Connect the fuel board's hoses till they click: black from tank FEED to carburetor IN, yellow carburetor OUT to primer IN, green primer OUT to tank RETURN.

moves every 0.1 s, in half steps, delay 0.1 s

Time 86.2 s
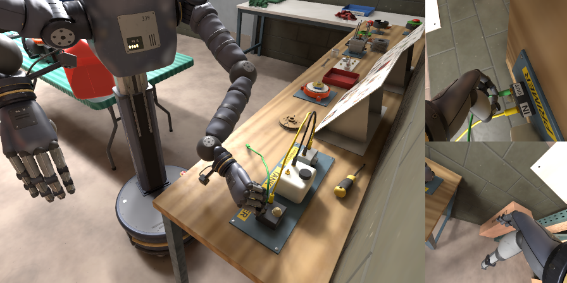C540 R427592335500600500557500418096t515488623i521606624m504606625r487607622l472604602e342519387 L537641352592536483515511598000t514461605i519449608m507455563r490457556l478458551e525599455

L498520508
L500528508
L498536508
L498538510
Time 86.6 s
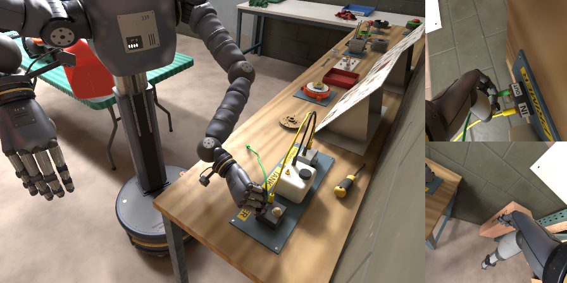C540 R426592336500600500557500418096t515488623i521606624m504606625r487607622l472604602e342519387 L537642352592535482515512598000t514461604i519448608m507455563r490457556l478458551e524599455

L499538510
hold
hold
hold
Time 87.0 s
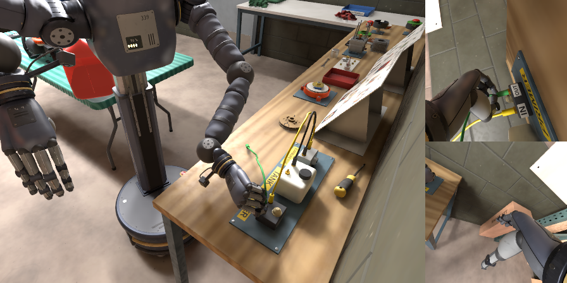C540 R426592336500600500557500418096t515488623i521606624m504606625r487607622l472604602e342519387 L537642352592535482515512598000t514460604i519448608m507455563r490457556l478458551e524600455

L499514506e506494501
L498494501
L498490501i503513491
L497490503
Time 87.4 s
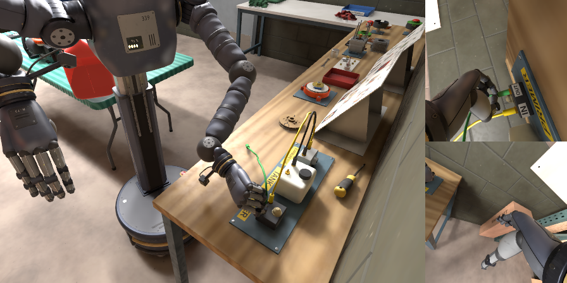C540 R427592335500600500557500418096t515488623i521606624m504606625r487607622l472604602e342519387 L537641352591537483514510598000t514461605i519449608m507455563r490457556l478458551e525598455

L497490503
hold
hold
hold
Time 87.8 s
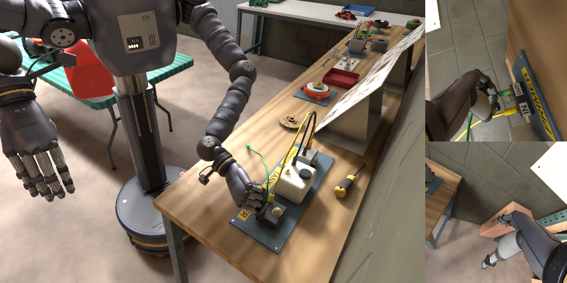C540 R427592335500600500557500418096t515488623i521606624m504606625r487607622l472604602e342519387 L536641352592536483514510598000t515461605i519449608m507455563r490457556l478458551e525598455

hold
hold
hold
hold
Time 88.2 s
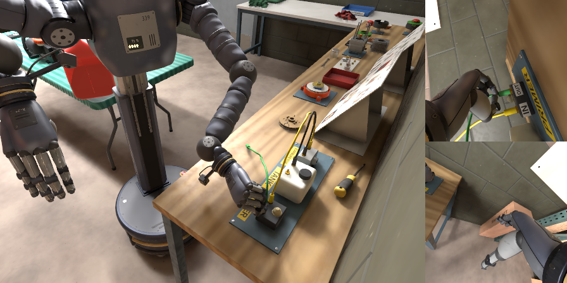C540 R427592335500600500557500418096t515488623i521606624m504606625r487607622l472604602e342519387 L536641352592536483514510598000t515461605i519449608m507455563r490457556l478458551e525598455

hold
hold
Lt504493497i502509493m500500501r500500501
Lt503501500i500498497m500500504r500500503l501502503
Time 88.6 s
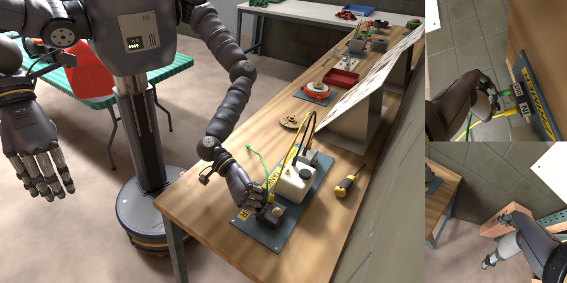C540 R427592335500600500557500418096t515488623i521606624m504606625r487607622l472604602e342519387 L536641352592536483514510598000t515461605i519449608m507455563r490457557l478458551e525598455

L495492503t503509502i499487499m500501509r500502507l500501505
L486490505t503513504i498484500m500501509r500502508l501502507
L460492510t501512503i498486501
L437496519t500506500i499494500m499500504r500501503l501501503
